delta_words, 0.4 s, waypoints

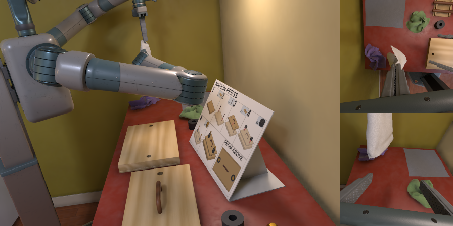R -114 349 1297, 10 61 78, 99 0 -13, 127. L -155 134 1498, 0 100 0, 24 0 -97, 2. Base. Camera 565, -5 36 93, 99 14 0

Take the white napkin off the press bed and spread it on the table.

R right 0 L away 2 cw 31 close 2 B500500500
